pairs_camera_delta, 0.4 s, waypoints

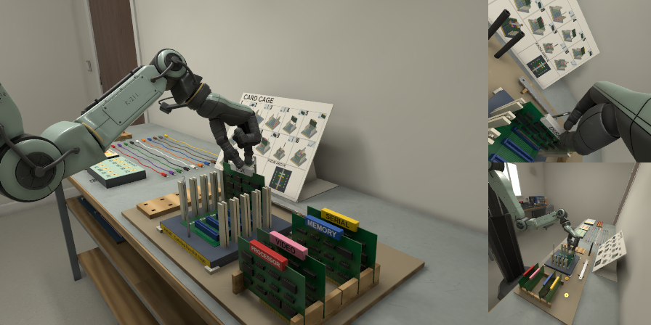R -2 -8 856, 32 95 0, 81 -27 53, 0, tips 20 44 149, 22 69 150, 8 52 89, -14 48 79. Base. Camera 447, -4 -95 -32

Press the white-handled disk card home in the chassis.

position x=+9 y=+0 z=-10 rotation rx=+14.7 ry=-7.5 rz=+12.9 thumb thumb_x=+0 thumb_y=+6 thumb_z=-1 index index_x=+0 index_y=-6 index_z=-1 middle middle_x=+0 middle_y=+0 middle_z=+0 ring ring_x=+0 ring_y=+0 ring_z=+0 | base forward=+0 left=+0 turn_left=+0.0
